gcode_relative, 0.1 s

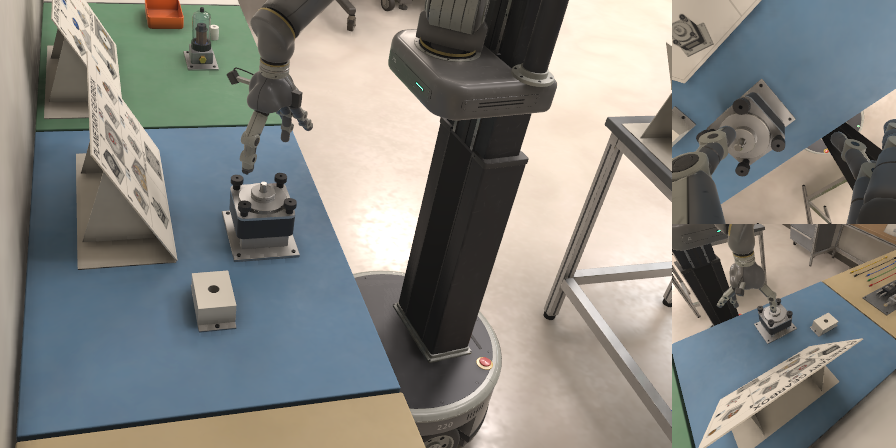R 467 29 170, 0 0 -100, -75 -66 0, 130, tips 0 -78 176, 30 124 157, 0 76 178, -30 122 159. Base. Camera 960 1364 1044, -37 -72 -59, -92 37 12

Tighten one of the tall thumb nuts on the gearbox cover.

G91 G1 X8.1 Y2.7 Z-3.0 A0.0 B0.0 C7.0 S112.1
M100 (thumb) 0.0 5.2 0.0
M100 (middle) 0.0 -5.0 0.0
